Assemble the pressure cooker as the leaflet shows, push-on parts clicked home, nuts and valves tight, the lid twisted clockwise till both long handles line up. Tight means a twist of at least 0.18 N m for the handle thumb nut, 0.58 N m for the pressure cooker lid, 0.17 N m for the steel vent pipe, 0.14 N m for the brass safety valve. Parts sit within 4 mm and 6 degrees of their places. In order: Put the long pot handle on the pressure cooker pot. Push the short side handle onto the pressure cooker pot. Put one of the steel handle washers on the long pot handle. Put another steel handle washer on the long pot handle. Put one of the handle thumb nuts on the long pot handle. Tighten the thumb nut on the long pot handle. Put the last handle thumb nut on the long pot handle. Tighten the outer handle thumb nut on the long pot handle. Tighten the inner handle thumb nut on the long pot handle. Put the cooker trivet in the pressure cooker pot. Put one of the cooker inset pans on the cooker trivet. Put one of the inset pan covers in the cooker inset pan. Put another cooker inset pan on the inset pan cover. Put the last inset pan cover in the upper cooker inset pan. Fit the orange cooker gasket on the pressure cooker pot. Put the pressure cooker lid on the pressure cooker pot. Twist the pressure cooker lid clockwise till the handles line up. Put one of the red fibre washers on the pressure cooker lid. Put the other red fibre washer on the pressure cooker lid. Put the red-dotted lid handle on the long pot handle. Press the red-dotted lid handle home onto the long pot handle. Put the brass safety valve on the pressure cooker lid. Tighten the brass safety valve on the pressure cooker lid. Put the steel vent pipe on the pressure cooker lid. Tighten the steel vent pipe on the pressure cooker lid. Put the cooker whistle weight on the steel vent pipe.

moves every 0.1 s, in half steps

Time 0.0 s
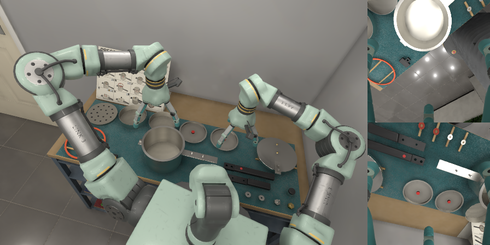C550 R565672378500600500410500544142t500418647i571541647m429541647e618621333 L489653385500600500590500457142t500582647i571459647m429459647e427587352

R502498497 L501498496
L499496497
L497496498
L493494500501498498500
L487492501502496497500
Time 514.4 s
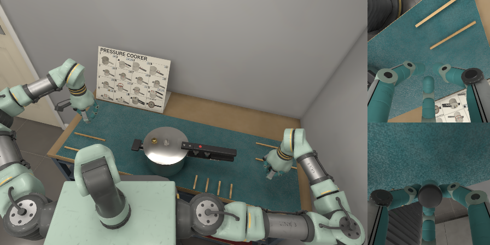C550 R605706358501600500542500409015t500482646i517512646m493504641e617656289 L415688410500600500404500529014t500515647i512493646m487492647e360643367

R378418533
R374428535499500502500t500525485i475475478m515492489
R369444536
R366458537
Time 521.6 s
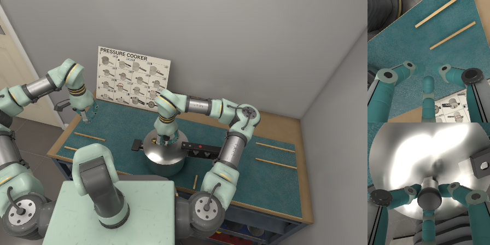C550 R497700390496600500544502410016t500482646i517512645m492505643e568649378 L414688410500600500404500529014t500515647i512493646m487492647e360643366

R504492498t502525485
R504484498t502525485m506495496
R503480499t502525485
Rt502525485
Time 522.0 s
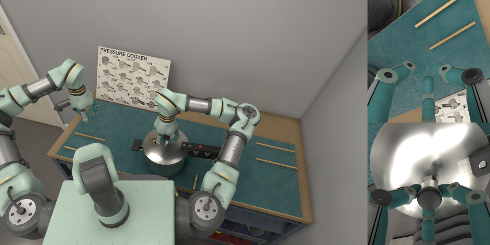C550 R497698390497600499544501410016t500482646i517512645m492504643e568648378 L414688410500600500404500529014t500515647i512493646m487492647e360643366

R503488499t502525485
Rt502525486
Rt502525486m506496497
Rt502525486
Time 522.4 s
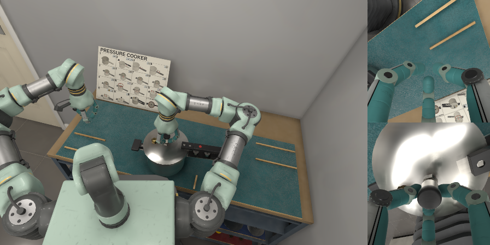C550 R497697390496600499544501410016t500482646i517512645m492504642e568647378 L414688410500600500404500529014t500515647i512493646m487492647e360643366

Rt502525486
R501494498t502525485
R501492498t502525485
Rt502525485
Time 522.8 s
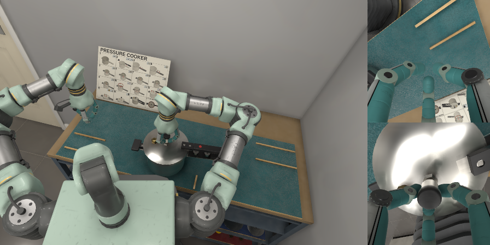C550 R497697390496600500544501410016t500482646i517512645m492504642e568647378 L414688410500600500404500529014t500515647i512493646m487492647e360643366

Rt502525485
Rt502525485
Rt502525485
R502496497t502525485
Rt502525485i476473478
R501494498t502525485
R501492498t502525485
Rt502525485
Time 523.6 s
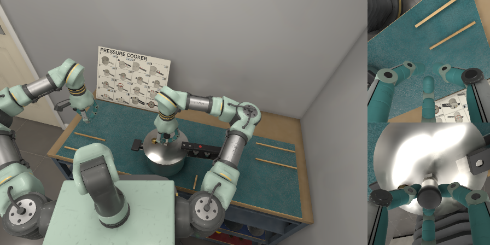C550 R497696390496600500544501410016t500482646i517511645m492504642e568646378 L414688410500600500404500529014t500515647i512493646m487492647e360643366

Rt502525485
Rt502525485
Rt502525485
Rt502525485
R502496497t502525485
R502494497t502525485
R502492497t502525485
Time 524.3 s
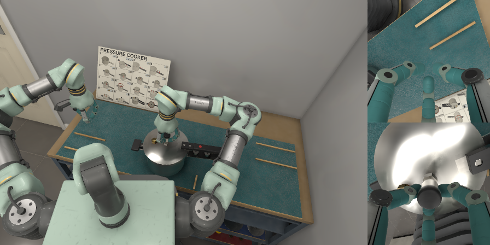C550 R497696390496600500544501410016t500482646i517511645m492504642e568646378 L414688410500600500404500529014t500515647i512493646m487492647e360643366

R501492498t502525485m506496496
Rt502525485
Rt502525485
Rt502525485
Rt502525485
Rt502525485
Rt502531480i470470470m509495495
R501506498t502532478i468469467m512493493
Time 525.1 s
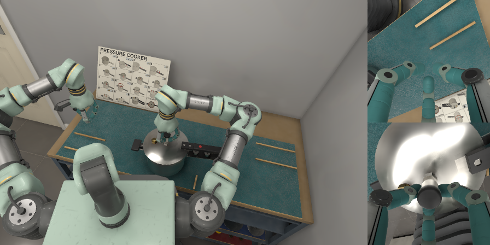C550 R497695390496600500544501410016t500482646i517511645m492504642e568646378 L414688410500600500404500529014t500515647i512493646m487492647e360643366

R501514498t502531480i470470470m512493492
R502520497t502529481i471470472
R502522497t502529481i471470471m511493493
R502522497t502530481
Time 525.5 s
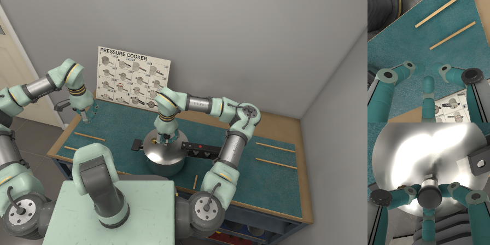C550 R497698390496600500544501410015t500482646i517512645m493504642e568647378 L414688410500600500404500529014t500515647i512493646m487492647e360643366

R503524499t502530481i471469471
R503516499t502530481
Rt502530481m512493492
R503500499t502530481
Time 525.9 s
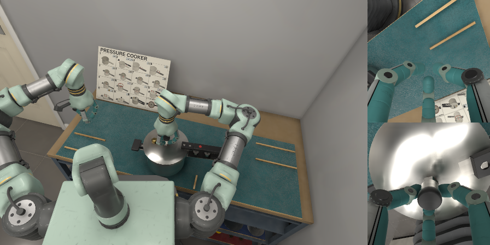C550 R497700390496600500544502410015t500482646i517512645m493504642e568649378 L414688410500600500404500529014t500515647i512493646m487492647e360643366

R503492499t502529481m511494493
R504484498t502529481
R504480498t502529481i472469471
R504480498t502529481
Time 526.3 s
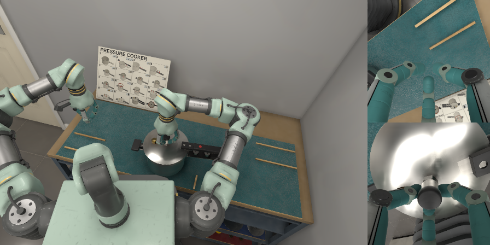C550 R497698390497600499544501410015t500482646i517511645m493505642e568648378 L414688410500600500404500529014t500515647i512493646m487492647e360643366

Rt502530481
Rt502530481
Rt502530481
Rt502530481
Rt502530481
R503494499t502530481
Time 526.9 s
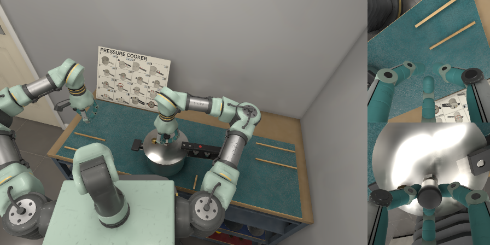C550 R497697390496600500544501410015t500482646i517511645m493505642e568647378 L414688410500600500404500529014t500515647i512493646m487492647e360643366

R503492499t502530481
Rt502530481
Rt502530481
Rt502530481m510494494
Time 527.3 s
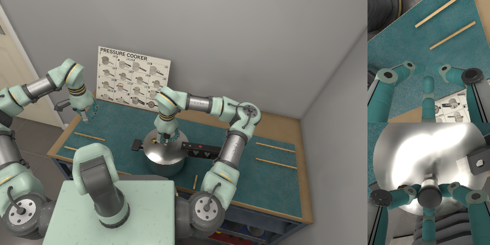C550 R497697390496600500544501410015t500482646i517511645m493505642e568646378 L414688410500600500404500529014t500515647i512493646m487492647e360643366

Rt502530481i471469471
R502496497t502530481
Rt502530481
R502492497t502530481
Rt502530481
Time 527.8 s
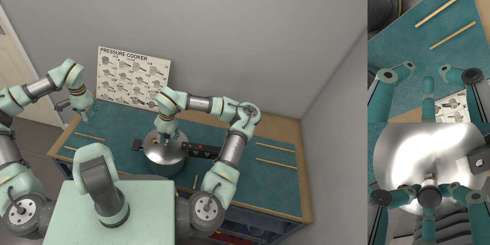C550 R497696390496600500544501410015t500482646i517511645m493504642e568646378 L414688410500600500404500529014t500515647i512493646m487492647e360643366

R501492498t502530481
Rt502529481
Rt502529481
Rt502529481
Rt502530481
Rt502530481
R502494497t502530481
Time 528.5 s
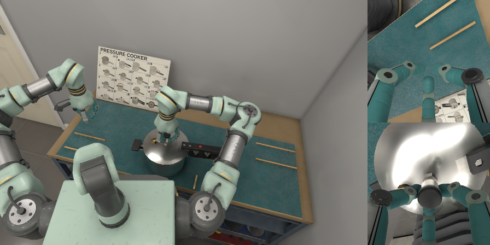C550 R497696390496600500544501410015t500482646i517511645m493505642e568646378 L414688410500600500404500529014t500515647i512493646m487492647e360643366

R502492497t502530481
Rt502530481
Rt502530481
Rt502529481
Rt502529481
Rt502529481
Rt502530481
R501502498t502530481
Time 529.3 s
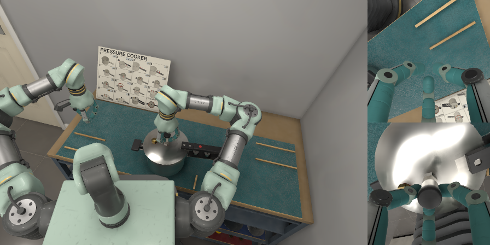C550 R497695390496600500544501410015t500482646i517511645m493504642e568645378 L414688410500600500404500529014t500515647i512493646m487492647e360643366

R501510498t502530481
R501516498t502530481e498524503
R502518497t502530481e499522502
R502518497t502530481
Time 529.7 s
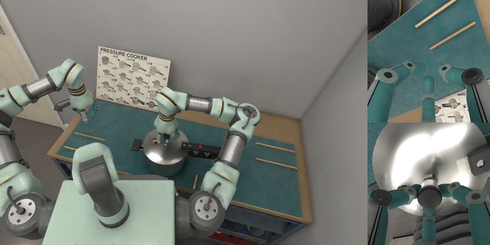C550 R497697390496600500544501410015t500482646i517511645m493505642e568648378 L414688410500600500404500529014t500515647i512493646m487492647e360643366

R502520497t502529481
R503520499t502529481
R503518499t502529481
R503514499t502529481
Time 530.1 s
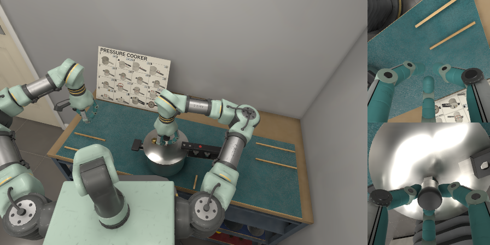C550 R497700390496600500544502410015t500483645i517512645m493505642e568650378 L414688410500600500404500529014t500515647i512493646m487492647e360643366

Rt502530481i471469470m511493492
R503506499t502530480i470468469m512493491
R504500498t502531479i469468468m513492491
R504492498t502532479m514492490
